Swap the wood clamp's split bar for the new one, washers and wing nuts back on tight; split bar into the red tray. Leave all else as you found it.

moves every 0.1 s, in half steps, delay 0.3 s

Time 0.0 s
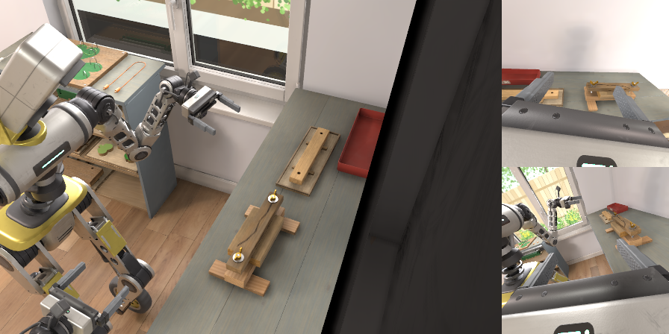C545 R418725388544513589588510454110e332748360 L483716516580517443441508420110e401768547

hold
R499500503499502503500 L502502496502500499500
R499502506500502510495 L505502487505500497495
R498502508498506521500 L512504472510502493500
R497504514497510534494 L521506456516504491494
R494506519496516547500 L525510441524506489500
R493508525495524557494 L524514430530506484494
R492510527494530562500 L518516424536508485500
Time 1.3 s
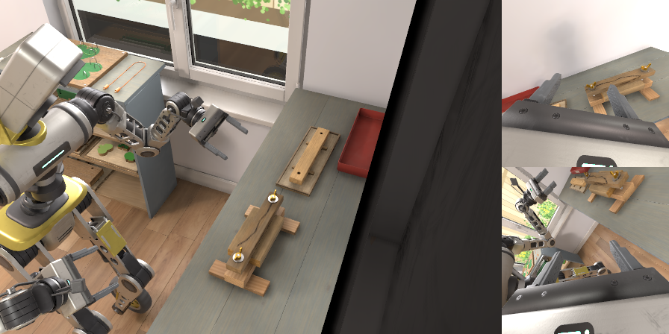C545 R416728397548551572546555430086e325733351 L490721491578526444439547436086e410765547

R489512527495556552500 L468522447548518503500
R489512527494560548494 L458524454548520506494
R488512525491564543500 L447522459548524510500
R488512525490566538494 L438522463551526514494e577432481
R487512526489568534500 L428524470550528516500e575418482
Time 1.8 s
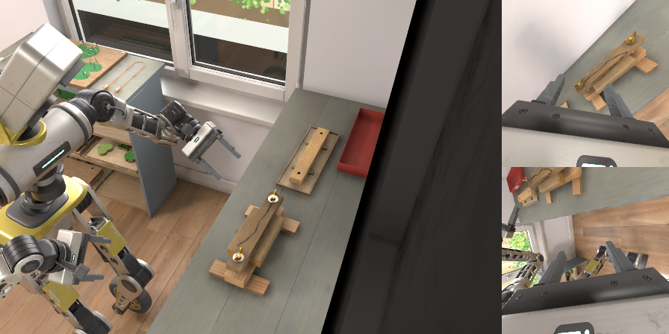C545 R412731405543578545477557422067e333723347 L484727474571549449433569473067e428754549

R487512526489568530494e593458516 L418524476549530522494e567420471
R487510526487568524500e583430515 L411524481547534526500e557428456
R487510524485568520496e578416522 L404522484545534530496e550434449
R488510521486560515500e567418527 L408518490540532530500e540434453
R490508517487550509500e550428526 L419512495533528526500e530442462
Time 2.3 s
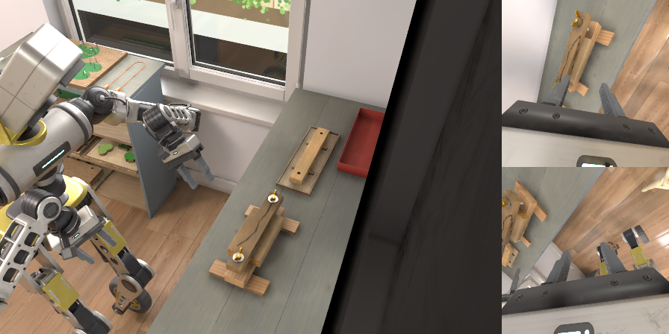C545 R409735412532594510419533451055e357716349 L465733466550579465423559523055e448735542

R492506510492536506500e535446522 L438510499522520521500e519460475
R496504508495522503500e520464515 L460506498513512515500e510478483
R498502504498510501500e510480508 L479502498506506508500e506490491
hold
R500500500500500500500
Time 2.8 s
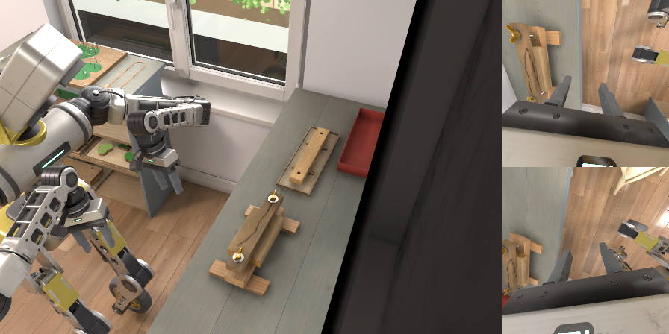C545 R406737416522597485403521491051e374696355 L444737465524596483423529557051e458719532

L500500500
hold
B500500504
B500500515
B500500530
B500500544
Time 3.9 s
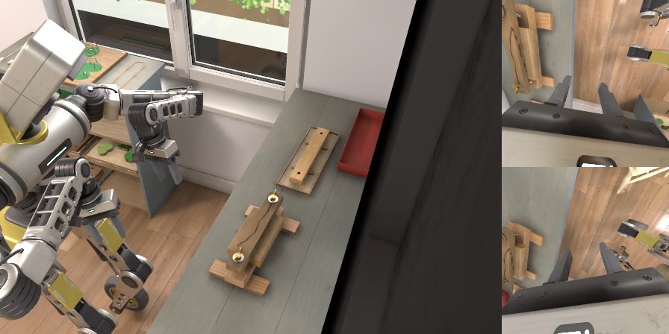C545 R413737424523596487404520480051e390693361 L443737477523596487416526548051e450718544

B500500565
B500500558
B500500547
B500500535
L502500499 B500500521
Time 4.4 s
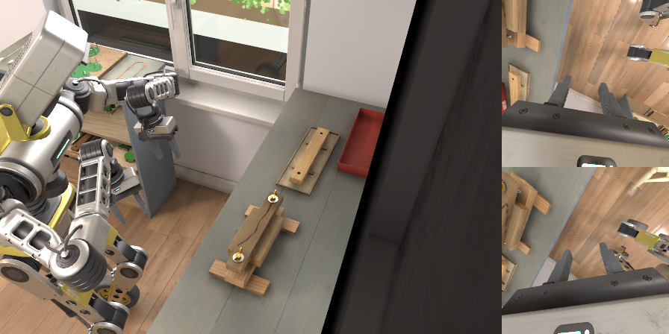C545 R424737443525596494413520456051e418693375 L438737501526596494407526524051e428718568

R499500498 B502500507
L501500497 B512500500
B528500499
B541500500
B546500500
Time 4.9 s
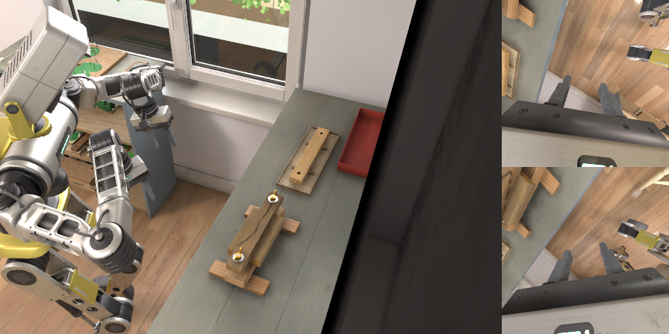C545 R427737452526596496418520446051e429693384 L435737511526596497404526513051e416718577

B541500500
B527500500
R497498499 B512500499
L494498499500500500500 B508500494
B518500483
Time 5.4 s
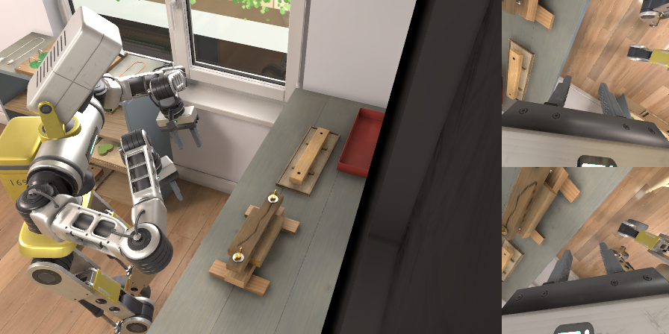C545 R447737452526597497418520446051e449693384 L456737511526597497404526513051e437718576

B533499472
B546498463
B555498457
R501500497 L502500499 B559498453
B560498452
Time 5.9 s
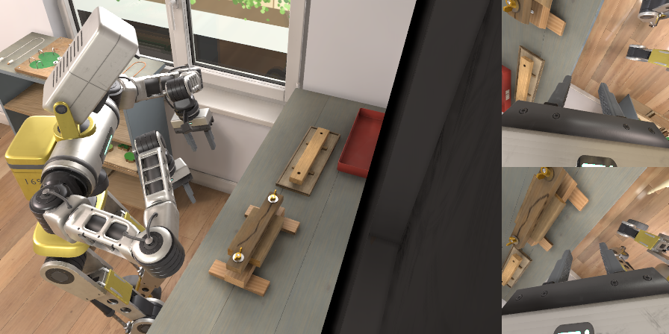C545 R456737448526596495416520450051e455693380 L468737507526596495405526518051e453718573

R499500498500502500500 B557498455
B550498460
R498500501500500500500 B540498467
B528499477
B515500488
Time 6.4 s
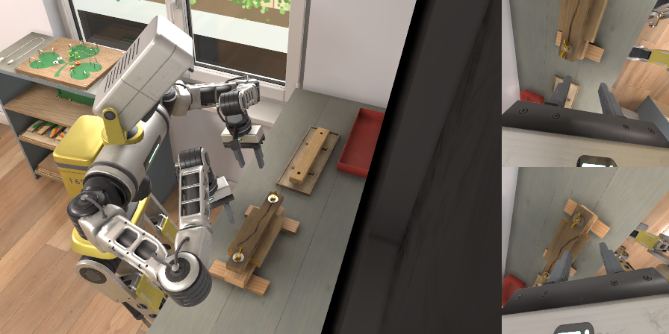C545 R483737431525596491408520466051e469693364 L504737487524597491410526534051e501718555

R498498504
hold
hold
hold
hold
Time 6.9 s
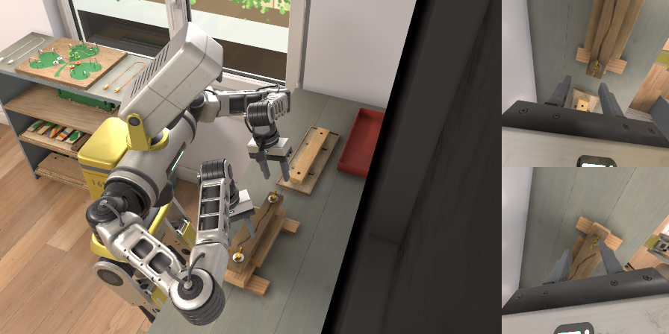C545 R493737422524597489406520474051e474693357 L519737476523597489413526541051e520718544

hold
R500504500501502502500 L499506498502500503497
R499508498503504505497e495492496 L498512497503500508495e501492502
R499514498504508509500e491484494 L498522494506500513500e502486503
R497520499506512513497e490488492 L496532491508500519497e503488498
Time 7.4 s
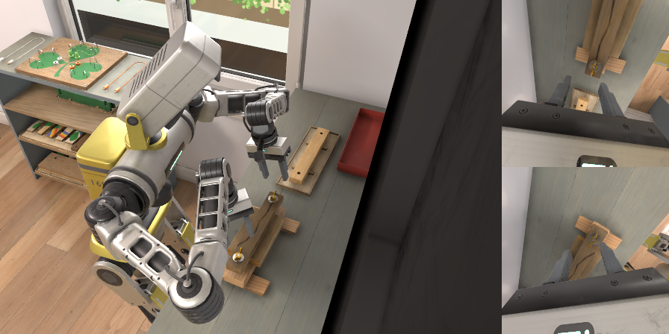C545 R492737423524596489406520473051e474693357 L518737477524597489413526541051e520718544

R496530498509516516500e490506490 L495538489510502522500e505494494
R498534497512518518497 L495542489510502522500e505492494
R496534498512518518500 L494546492508502519500e502496496
R497534499510516515500 L497546495505500511500e499498503
R497538499507510510500 L499536498e498496508
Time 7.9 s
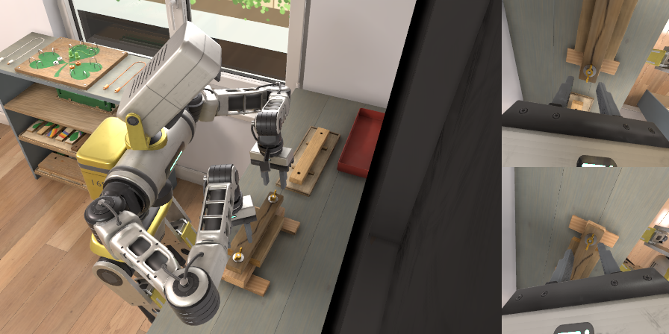C545 R492742422513599492402512483045e472692356 L517744475510599496410511543043e521716544

R499540498505506507500 L500524500e498494508
R500532500 L500512500
R500522500
R498510501
hold
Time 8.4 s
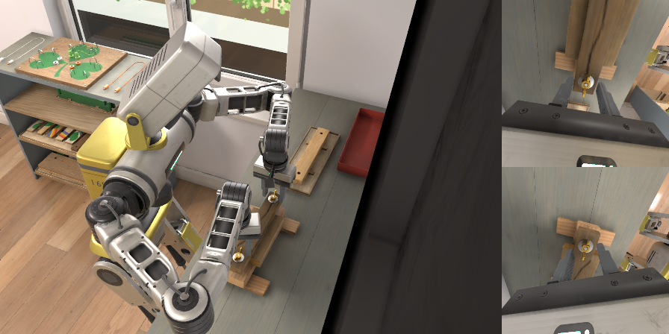C545 R491752422500600500400500496042e470700353 L516755474500600500410500543043e521715544

R500500500
R500500500500500500460 L500500500499500503460
R500500500500500500460 L500500500499500503460
R500500500500500500462 L500500500500500500465
hold
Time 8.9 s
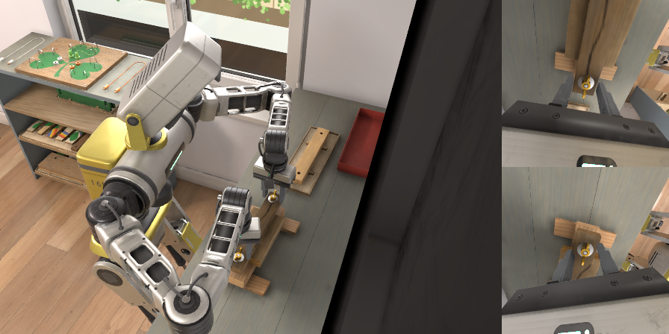C545 R491755422500600500400500496042e470701353 L516755474501600500410500543043e521715544

hold
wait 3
R500500500500460500500 L502500499500456500500e502484506
R500500500500420500500 L502500499500412500500
R500500500500404500500 L502500499500398500500
R500500500500402500500 L502500499501398497500e501494502
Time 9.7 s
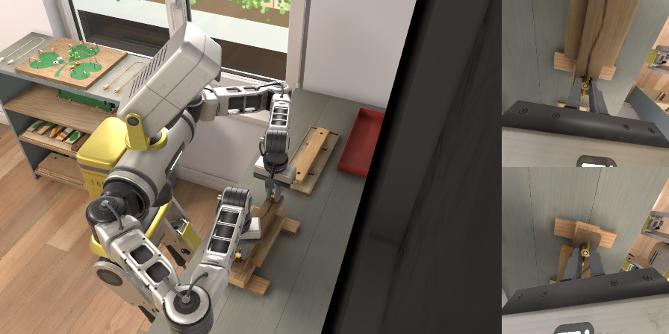C545 R491755422500600500400500497014e470701353 L516755474499600500410499543015e521715544

R500500500500404500500 L500500500502396499500
R500500500500406500500 L500500500500396500500
R500500500500406500500 L500500500500396500500
R500500500500412500540e502494499 L500500500500404500540
R500500500500446500540 L500500500500442500540
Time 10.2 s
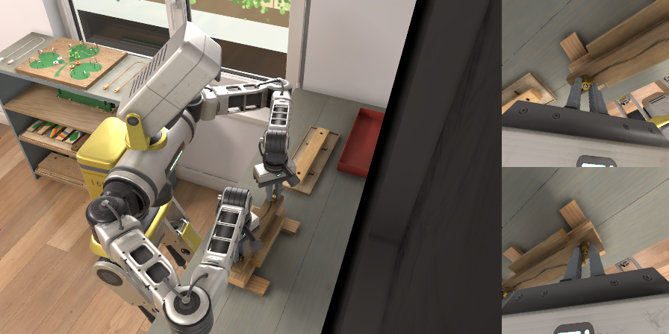C545 R491755422500600500436500423014e470702353 L516755474500600500410500456015e521712545

R500500500500480500537 L500500500500480500540
L500500500500496500513
hold
hold
hold
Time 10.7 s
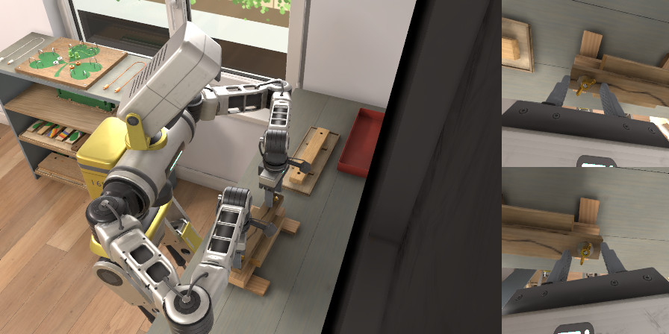C545 R491755422500600500492500400054e470701353 L516755474500600500456500410062e521713545

hold
R500490500 L505500507
R501478502502502499493 L507498514
R505466511505506497500 L507498517
R510462522508510494484 L507498517
R517476535514514488500 L504500509502500499500
R522494546517520483485 L502500503
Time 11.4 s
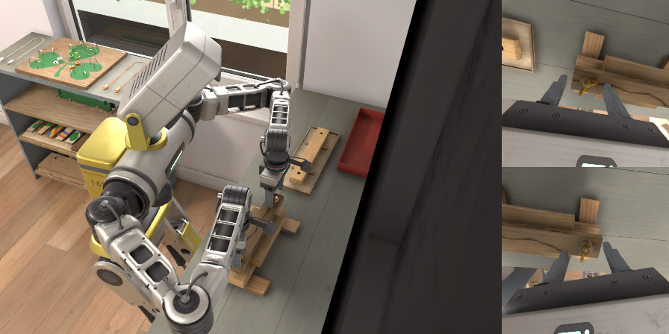C545 R491753422500600500491500400058e470700353 L517755475500600500457500410065e520713546

R525504551518522480500
R526504552517522479484
R525504551517522479500
R523506547517522479489
R521514541514518481500
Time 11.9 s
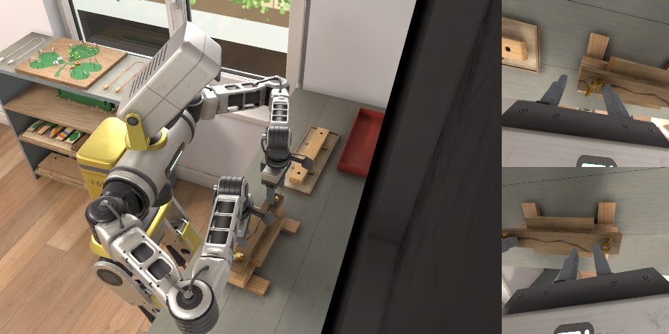C545 R496748432514598512477515404027e473700355 L518755477500600500457501410065e519713548

R515524533509514484500
R508536519506508491500
R502542506504504495500e499524503
R500538500e497516499
R498528501
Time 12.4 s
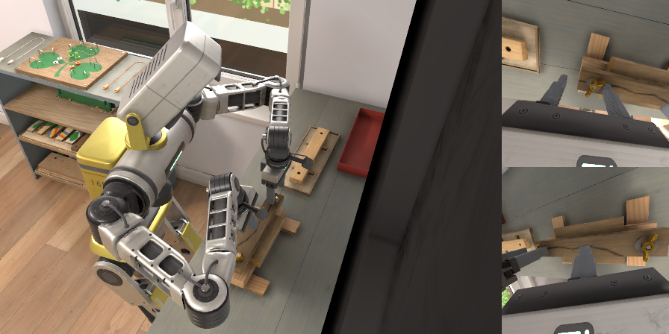C545 R502751444535592520465533412000e479705361 L518755477500600500457501410065e519713548

R497530499
hold
hold
hold
L533500502
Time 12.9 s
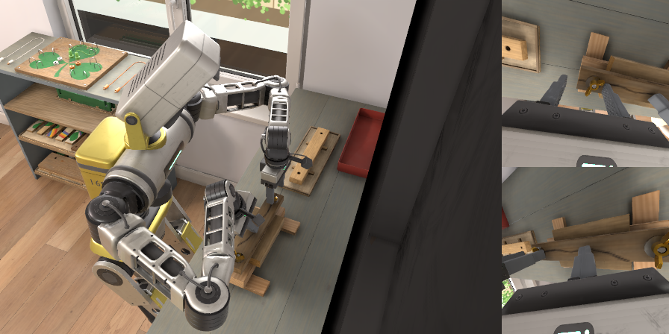C545 R503756445539589522465536414000e478707361 L518755477501600500457501410065e519712548

L559498508
L543498531
L507498553
L466500550500502500500
L439500528
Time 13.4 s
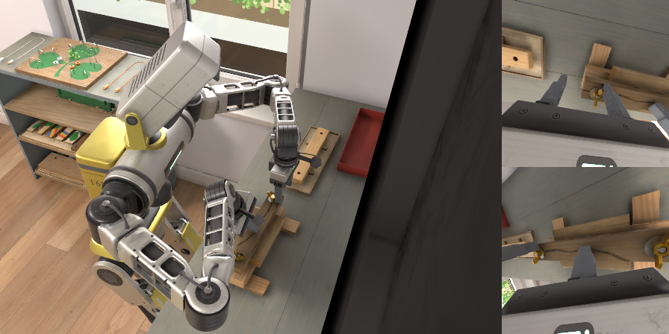C545 R503756445539589522465537414000e478708361 L525755479500600500456500410066e519712549

L444502490
L469500456
L510500444
L549500454
L564500487
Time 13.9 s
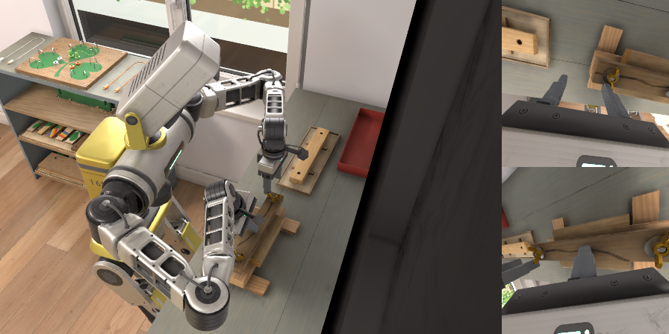C545 R503756445539589522465536414000e478708361 L515754484501600500456500410065e515712557

L556500525
L518500551
L478500556
L448502534
L437502500
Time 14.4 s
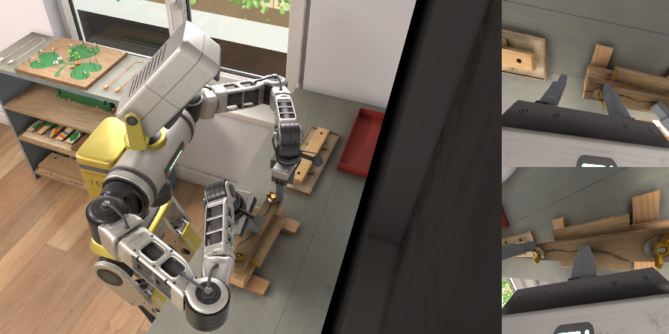C545 R503756445539589522465537414000e478708361 L526754481500600500456500410066e518712550

L462500466
L500500444
L539500451e528496452
L562500474
L560500512
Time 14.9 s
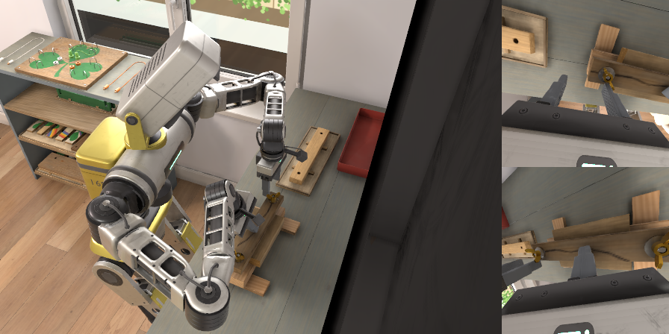C545 R503756445539589522465536414000e478708361 L515754482501600500456501410065e516712554

L533502545
L490502556
L453502545
L441500509
L450500474
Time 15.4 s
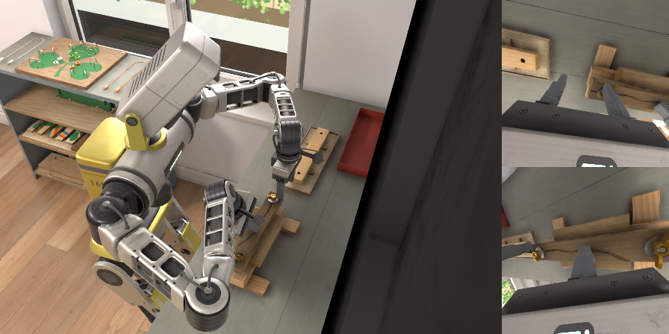C545 R503756445539589522465537414000e478708361 L526754483500600500456500410066e517712552

L489502449
L527502445
L556500469
L566500501
L539500536
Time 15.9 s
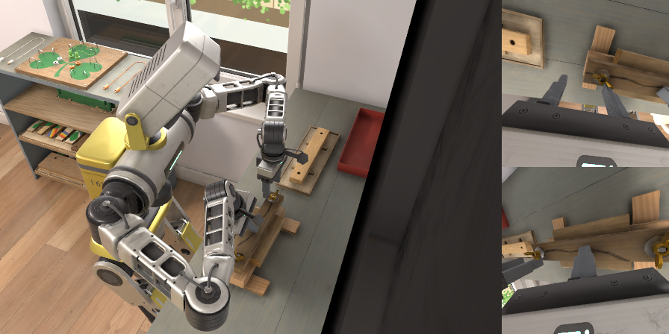C545 R503756445539589522465536414000e478708361 L516754480500600501456501410065e517712552

L503500557
L464500549
R499530498 L438502523
L445502484
L475502454e529500454
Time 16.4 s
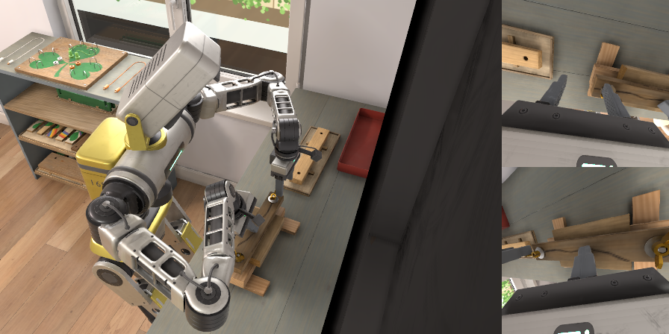C545 R503756445539589522465537414000e478708361 L524753485501600500456500410066e516712554

L519502446
L553500456
L564500490
L554500529
L512502553
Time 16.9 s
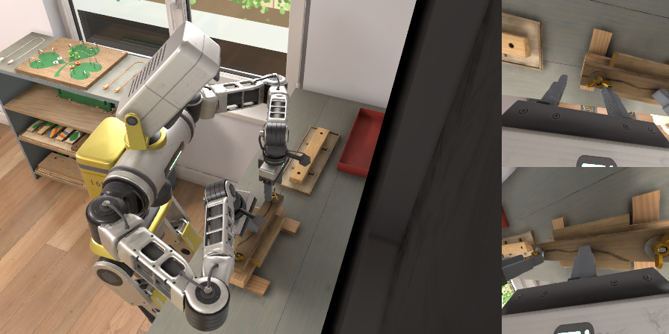C545 R503756445539589522465536414000e478708361 L518754478500600501456501410065e519712550

L473502555
L446502530
L439500496
L468500461
L505502443
